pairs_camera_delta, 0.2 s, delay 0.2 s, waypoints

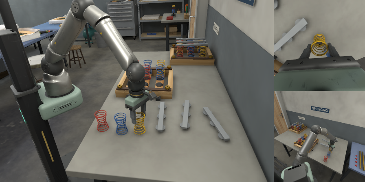R 9 120 915, 6 87 49, -64 41 -65, 57. Base. Camera 628, -6 -87 -48

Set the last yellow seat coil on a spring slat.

position x=+20 y=-83 z=+29 rotation rx=-0.2 ry=+0.5 rz=+0.2 grip=-10 | base forward=+0 left=+0 turn_left=+0.0
